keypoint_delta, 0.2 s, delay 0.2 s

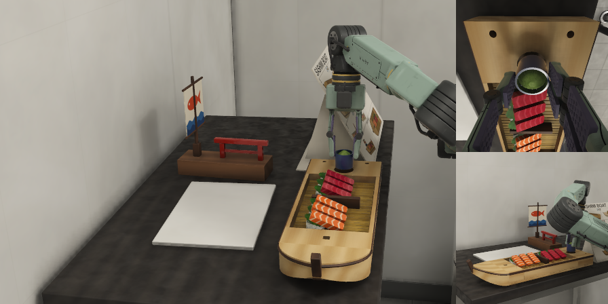R 240 547 1491, -4 98 -17, 97 0 -25, 41. Base. Camera 652, -2 34 94, 100 5 0

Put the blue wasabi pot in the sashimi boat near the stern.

R500504501505501498496501500
